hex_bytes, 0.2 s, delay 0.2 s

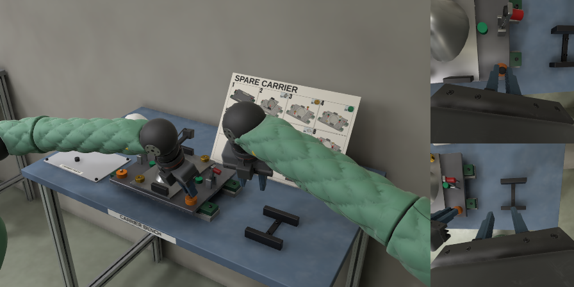R 83 552 821, 14 92 37, 94 0 -35, 37. L -73 641 921, 29 91 29, 70 0 -72, 15. Base. Camera 726, 0 48 88, 100 1 0

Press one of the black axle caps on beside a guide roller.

800800800800800800AA77EF806839800800800EE1800800800
